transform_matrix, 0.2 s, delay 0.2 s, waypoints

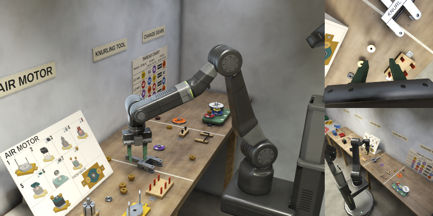R 479 282 113, 0 -1 -100, -76 -65 1, 48. Base. Camera -173 1366 836, 42 -83 -37, -89 -45 1
matrix: 0.647 -0.763 -0.004 0.479 -0.763 -0.647 -0.010 0.282 0.005 0.010 -1.000 0.113; gripper: 0.048
base: 0.000 0.000 0.000

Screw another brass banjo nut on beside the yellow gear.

matrix: 0.796 -0.605 -0.004 0.482 -0.605 -0.796 -0.003 0.334 -0.001 0.005 -1.000 0.103
base: 0.001 -0.001 0.000
